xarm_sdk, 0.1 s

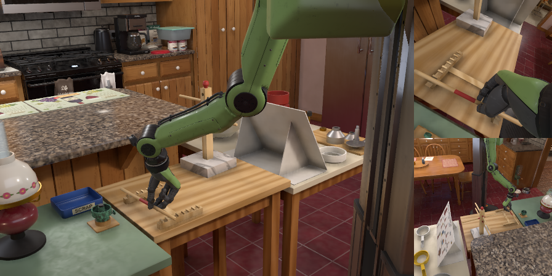R 422 -389 45, 40 12 -91, -66 -65 -38, 5, tips 15 36 124, 24 56 126, 7 56 125, -10 38 58. Base. Camera 166 660 602, 9 -94 -32, -100 -8 -3
arm.set_servo_cartesian([421.6, -389.3, 44.7, -157.6, -10.6, -49.6])
arm.set_gripper_position(46)
arm.move_thumb(14.9, 36.2, 124.5)
arm.move_index(23.8, 56.5, 125.5)
arm.move_middle(6.6, 56.3, 124.9)
arm.move_ring(-9.9, 38.2, 58.1)
base.move(0.0, 0.0, 0.0)

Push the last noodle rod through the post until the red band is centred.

arm.set_servo_cartesian([422.1, -393.6, 73.3, -159.6, -10.0, -45.2])
arm.set_gripper_position(0)
arm.move_thumb(15.8, 48.3, 120.8)
arm.move_index(22.7, 50.8, 123.5)
arm.move_middle(6.1, 51.4, 123.5)
arm.move_ring(-9.9, 38.1, 58.1)
